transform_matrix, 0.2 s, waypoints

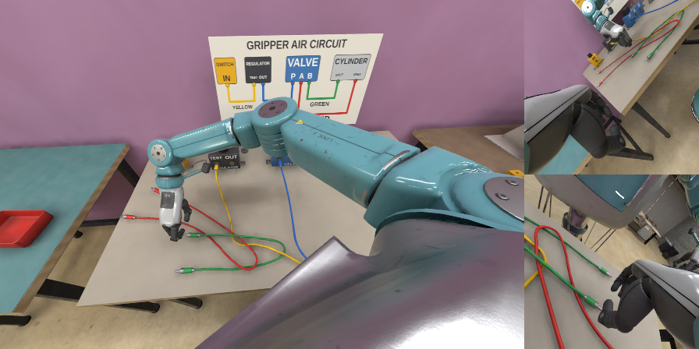R 427 15 923, -1 0 -100, -78 63 1, 10, tips 17 29 106, 18 65 108, 6 44 74. L 330 372 979, -1 0 -100, -73 68 0, 9, tips 18 -30 106, 18 -65 107, 7 -43 74. Base. Head -35 49. Camera 117 -44 1408, 54 -38 -75, -57 -82 0
right matrix: -0.630 -0.777 -0.006 0.427 -0.777 0.630 0.000 0.015 0.004 0.005 -1.000 0.923; gripper: 0.010; thumb: 0.017 0.029 0.106; index: 0.018 0.065 0.108; middle: 0.006 0.044 0.074
left matrix: -0.682 -0.732 -0.006 0.330 -0.732 0.682 0.000 0.372 0.004 0.004 -1.000 0.979; gripper: 0.009; thumb: 0.018 -0.030 0.106; index: 0.018 -0.065 0.107; middle: 0.007 -0.043 0.074
base: 0.000 0.000 0.000
head: -0.605 0.851

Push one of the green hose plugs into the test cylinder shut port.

right matrix: -0.600 -0.800 -0.001 0.430 -0.800 0.600 0.001 0.022 0.000 0.001 -1.000 0.910; index: 0.018 0.065 0.107
left matrix: -0.682 -0.732 -0.005 0.329 -0.732 0.682 -0.001 0.372 0.004 0.003 -1.000 0.979; gripper: 0.010; thumb: 0.018 -0.029 0.106; middle: 0.007 -0.043 0.073
